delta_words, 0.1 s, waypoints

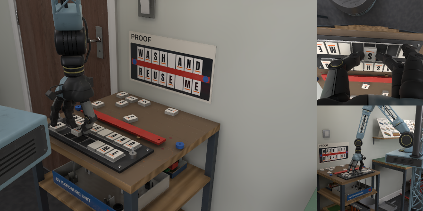R -244 467 899, 1 100 0, -79 0 62, 30, tips 0 -28 175, 30 95 176, 0 25 177, -30 96 176. Base. Camera 524, 1 40 92, 100 -2 0

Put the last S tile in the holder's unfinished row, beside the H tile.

R left 1 down 3 near 3 tipaway 0 close 14t500514495i500500500m500481493r500500500 B500500500
